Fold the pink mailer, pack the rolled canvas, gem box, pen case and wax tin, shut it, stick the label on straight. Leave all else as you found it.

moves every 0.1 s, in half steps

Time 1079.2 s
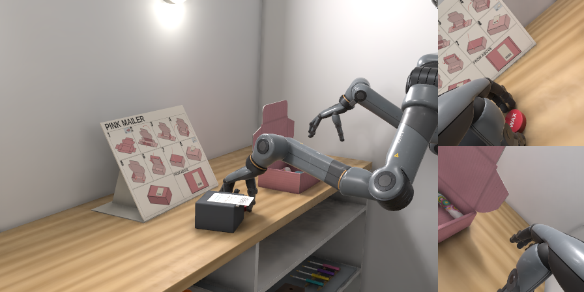C513 R605607781497600502408496540096t517487622i529606623m506607625r482607621e704601746 L518633652500600500585500448045t517485624i526423625m506424624r487460567e607598583

Lt500490500i500505500m500505500
Lt500496500i500504500m500504500
Lt500499500i500502500m500501500
Lt501495498i500504499m500503499r500500499
Lt501489497i500506498m500504498r500500497
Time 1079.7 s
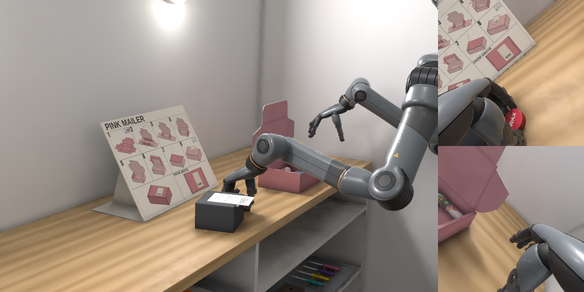C513 R605607781497600502408497540096t517487622i529606623m506607625r482607621e704601746 L518633652500600500585500448035t516481624i526430625m506431624r487460566e607598583

Lt501486497i500506498m500505498
Li499507499m500506499r500500497
Lr500500497
Lr500500497
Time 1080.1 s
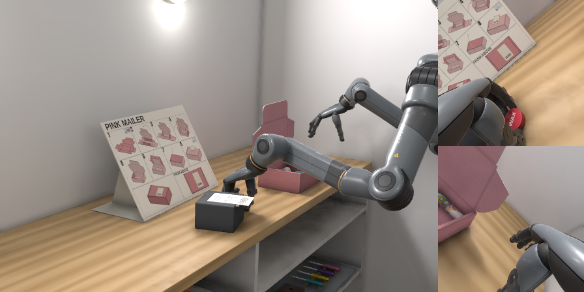C513 R605607781497600502408496540096t517487622i529606623m506607625r482607621e704601746 L518633652500600500585500448032t516479623i526430625m506432624r487460563e607598583

Lr500500497
hold
Lr500499497
hold
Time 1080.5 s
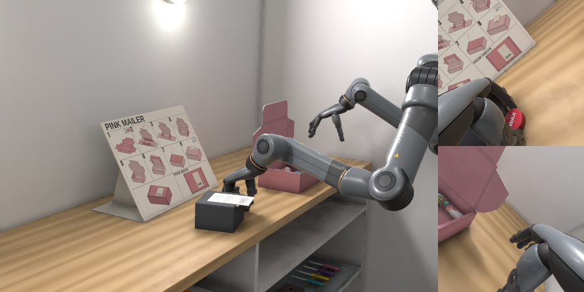C513 R605607781497600502408496540096t517487622i529606623m506607625r482607621e704601746 L518633652500600500585500448032t516480623i526430625m506432624r487459559e607598583

hold
Lr500499498
hold
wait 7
L500454500
